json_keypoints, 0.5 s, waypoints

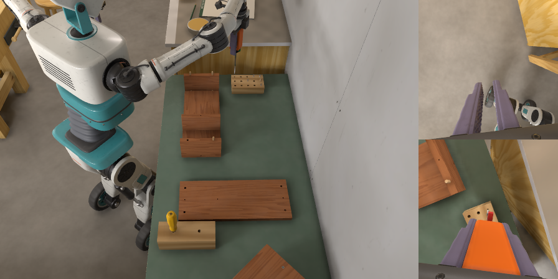R 614 -256 200, 0 1 -100, 99 16 0, 42. L 356 374 178, 1 0 -100, 50 -87 0, 18. Base. Camera -459 -976 1180, 48 39 -78, 62 -78 -1
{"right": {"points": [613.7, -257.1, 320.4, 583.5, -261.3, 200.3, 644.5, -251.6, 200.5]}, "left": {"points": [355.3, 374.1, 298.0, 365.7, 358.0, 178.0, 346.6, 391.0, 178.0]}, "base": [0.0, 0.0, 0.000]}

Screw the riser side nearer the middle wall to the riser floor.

{"right": {"points": [613.8, -256.6, 361.7, 588.5, -260.3, 241.6, 639.8, -252.1, 241.8]}, "left": {"points": [355.0, 374.3, 327.1, 365.4, 358.1, 207.1, 346.4, 391.1, 207.1]}, "base": [-0.3, 0.0, 0.000]}
